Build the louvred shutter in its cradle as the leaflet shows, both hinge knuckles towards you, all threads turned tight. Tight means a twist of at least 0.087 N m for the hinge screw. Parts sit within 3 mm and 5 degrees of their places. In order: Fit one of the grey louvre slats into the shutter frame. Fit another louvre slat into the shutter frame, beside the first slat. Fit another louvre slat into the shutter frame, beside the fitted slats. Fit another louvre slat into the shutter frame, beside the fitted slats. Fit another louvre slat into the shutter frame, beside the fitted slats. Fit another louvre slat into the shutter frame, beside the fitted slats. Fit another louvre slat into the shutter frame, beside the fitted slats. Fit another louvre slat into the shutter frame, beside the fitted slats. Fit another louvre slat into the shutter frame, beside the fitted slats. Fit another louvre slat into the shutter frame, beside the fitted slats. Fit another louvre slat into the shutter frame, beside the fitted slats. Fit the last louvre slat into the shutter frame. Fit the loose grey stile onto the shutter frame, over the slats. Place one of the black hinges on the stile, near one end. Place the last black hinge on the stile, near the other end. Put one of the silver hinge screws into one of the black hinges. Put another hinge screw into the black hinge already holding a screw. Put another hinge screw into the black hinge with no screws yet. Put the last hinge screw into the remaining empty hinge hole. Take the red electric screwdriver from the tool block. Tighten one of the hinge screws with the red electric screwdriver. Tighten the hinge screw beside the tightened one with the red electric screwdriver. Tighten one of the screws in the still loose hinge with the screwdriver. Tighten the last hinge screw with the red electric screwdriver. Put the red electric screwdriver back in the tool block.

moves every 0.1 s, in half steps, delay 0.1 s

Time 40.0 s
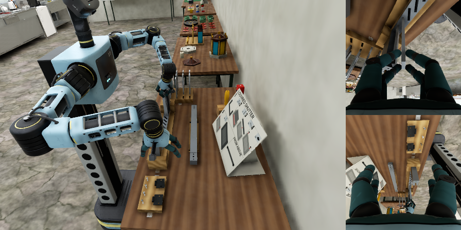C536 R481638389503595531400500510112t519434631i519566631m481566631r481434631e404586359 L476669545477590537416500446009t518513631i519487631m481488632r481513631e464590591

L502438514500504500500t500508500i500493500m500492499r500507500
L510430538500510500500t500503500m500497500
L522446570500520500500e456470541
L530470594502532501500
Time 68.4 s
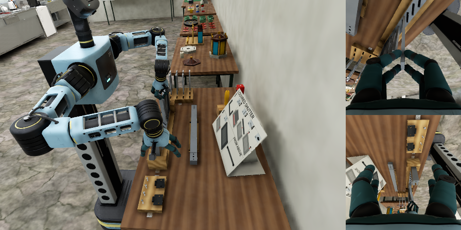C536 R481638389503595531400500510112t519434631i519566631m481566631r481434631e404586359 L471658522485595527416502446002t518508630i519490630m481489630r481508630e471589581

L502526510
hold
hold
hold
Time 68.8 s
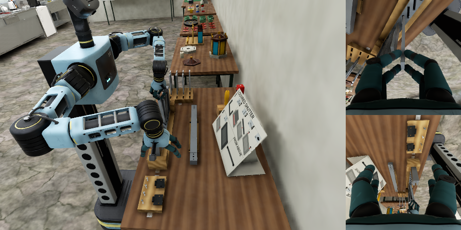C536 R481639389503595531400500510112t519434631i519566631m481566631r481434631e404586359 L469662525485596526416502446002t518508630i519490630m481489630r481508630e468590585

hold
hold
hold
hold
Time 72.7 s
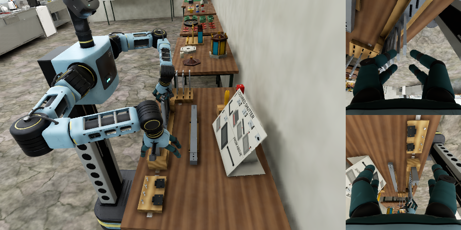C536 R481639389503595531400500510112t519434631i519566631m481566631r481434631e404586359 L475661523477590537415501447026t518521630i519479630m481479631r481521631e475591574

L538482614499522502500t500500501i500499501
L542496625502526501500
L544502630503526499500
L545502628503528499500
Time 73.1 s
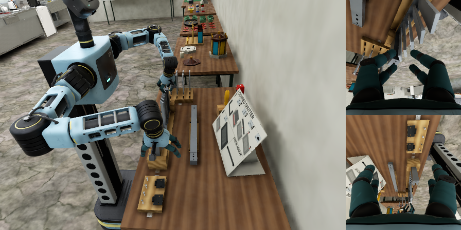C536 R481638389503595531400500510112t519434631i519566631m481566631r481434631e404586359 L482657542482590539409500458027t518521631i519478631m481478631r481521631e467587587

L545504628502528501500e436492564
L545502628502528501500e436492554
L547502629503528499500e436492549
L547504629501528498500e437498543
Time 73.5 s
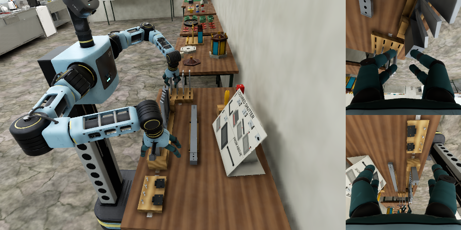C536 R481638389503595531400500510112t519434631i519566631m481566631r481434631e404586359 L490657563488590542404499473027t518521631i519478631m481478631r481521631e456586599

L547504629501528498500e440500538
L545504628501528498500
L544502630503528499500
L544502630503528499500
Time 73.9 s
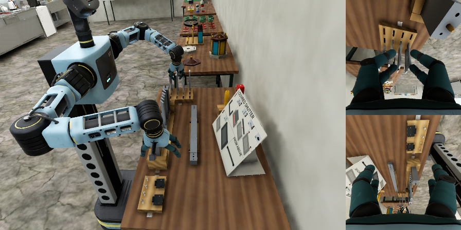C536 R481638389503595531400500510112t519434631i519566631m481566631r481434631e404586359 L499658588496590543400500491027t518521631i519478631m481478631r481521631e442586607

L545504628503528499500
L542518625503526499500
L538534618503522499500
L527548597501514498500
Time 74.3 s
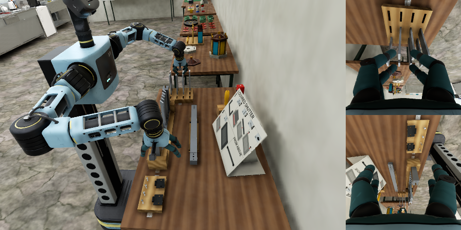C536 R481638389503595531400500510112t519434631i519566631m481566631r481434631e404586359 L506660606501590544400499504027t518521631i519478631m481478631r481521631e438587609

L515552570501508498500
L506538538
L501520516
hold
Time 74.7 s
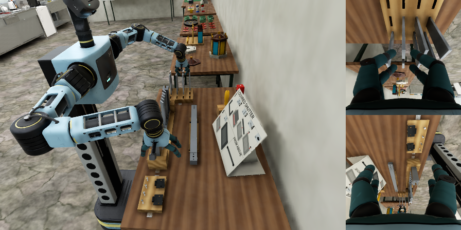C536 R481638389503595531400500510112t519434631i519566631m481566631r481434631e404586359 L509668618504590543400500509027t518521631i519478631m481478631r481521631e438588609

hold
hold
hold
hold
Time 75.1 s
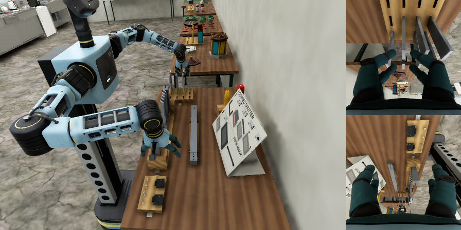C536 R481638389503595531400500510112t519434631i519566631m481566631r481434631e404586359 L509668618504590544400500509027t518521631i519478631m481478631r481521631e438589609

hold
hold
L499500497
hold
hold
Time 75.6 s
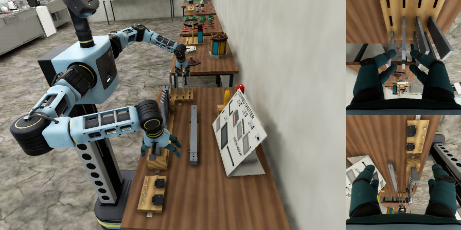C536 R481638389503595531400500510112t519434631i519566631m481566631r481434631e404586359 L509668618504590544400500509027t518521631i519478631m481478631r481521631e438589609

L497498501
L497498501
L497506501t500494500i500506500m500504500r500495500
L497524501
L497536501t500494500
L497536501t500494500i500506500m500504501r500495501e521502493
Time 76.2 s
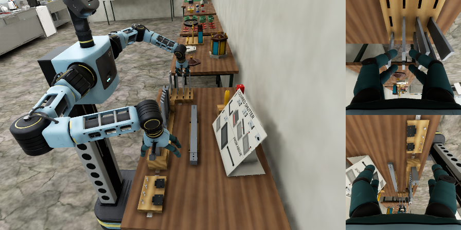C536 R481638389503595531400500510112t519434631i519566631m481566631r481434631e404586359 L509670618504590544400500509017t518516631i519482631m481481631r481518631e439589609

L498526499t500494500i500506500m500504501r500495501
L498514499t500494500i500506500m500504500r500495500
L498506499t500494500i500506500m500506500r500494500
Lt500498500i500501500m500506500r500494500
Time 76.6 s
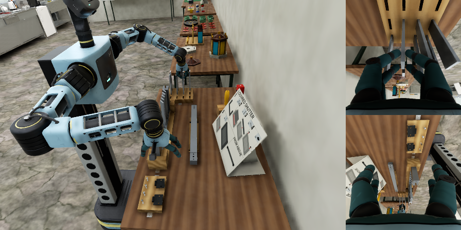C536 R481638389503595531400500510112t519434631i519566631m481566631r481434631e404586359 L509675618504590544400500509006t518510631i519488631m481485631r481513632e441589608

L497484501t500500499m500505500r500494500
L497454501t500498499i500503499m500501499r500498499
L499418497t500492497i500511496m500508496r500492496
L497388492t500488495i500518492m500515493r500485492
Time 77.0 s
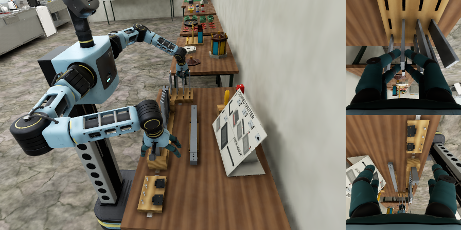C536 R482638389503595531400500510112t519434631i519566631m481566631r481434631e404586359 L509671618504590544400500509005t518509631i519488632m481488632r481509632e438588609

L492388470500496500500t500485493i500522489m500520490r500480489
L487410436502490501500i500522489r500481490
L481446402502486501500t500487494
L479476377502482501500
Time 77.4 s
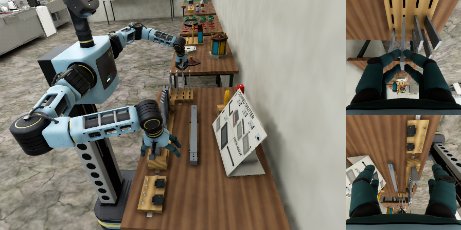C536 R481638389503595531400500510112t519434631i519566631m481566631r481434631e404586359 L508655613504590544400501508002t518507631i519489632m481489631r481508631e435586610

L477494367499480502500e552490476
L476502362499478502500e563488470
L476504362499478502500e571490463
L476504362500478500500e578492453
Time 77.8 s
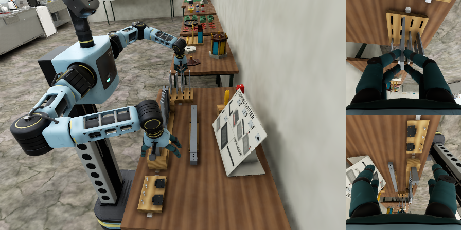C536 R481638389503595531400500510112t519434631i519566631m481566631r481434631e404586359 L505652592499590544400500497002t518507631i519489632m481489631r481508631e442585607

L476504362500478500500e578496449
L476504362500478500500e580494439
L474506361497478501500
L474506361497478501500
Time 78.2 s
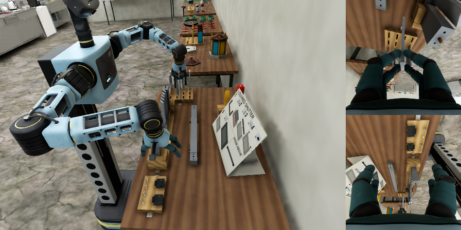C536 R481638389503595531400500510112t519434631i519566631m481566631r481434631e404586359 L501653566493589544402501483002t518507631i519489632m481489631r481508631e458583596

L474506361497478501500
L475506364498478499500
L476506362498478499500e566512405
L475506364498478499500e559512400
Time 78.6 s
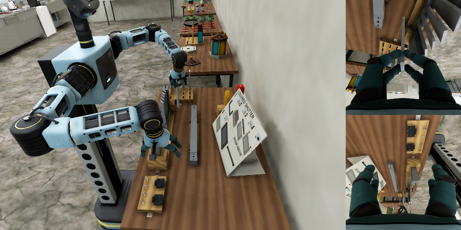C536 R481638389503595531400500510112t519434631i519566631m481566631r481434631e404586359 L497654545488590543404501472002t518507631i519489632m481489631r481508631e468585586

L474504361499478502500e552510396
L473506363497478501500
L474504361497478501500
L475504364498478499500
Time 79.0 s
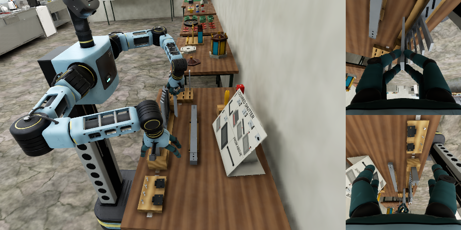C536 R481639389503595531400500510112t519434631i519566631m481566631r481434631e404586359 L494654522482589541408500460002t518507631i519489632m481489631r481508631e477587569

L470506373498478499500
L462506391498480499500
L447508435495486497500
L433508497492492494500e498498523
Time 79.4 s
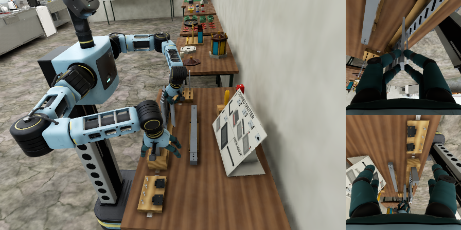C536 R481638389503595531400500510112t519434631i519566631m481566631r481434631e404586359 L489655499478589539414501449002t518507631i519489632m481489631r481508631e481590551

L422510556486496491500
L416508595486498489500
L419508608485500490500
L426506602486500491500
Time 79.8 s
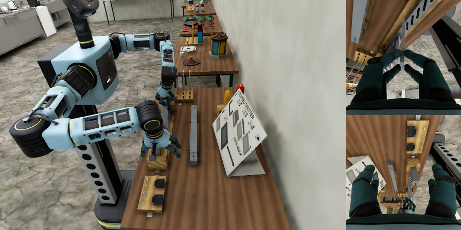C536 R481638389503595531400500510112t519434631i519566631m481566631r481434631e404586359 L476657506482593531416502446002t518507631i519489632m481489631r481508631e478590566

L446514576490500493500
L475524543
L496528518
L505520504
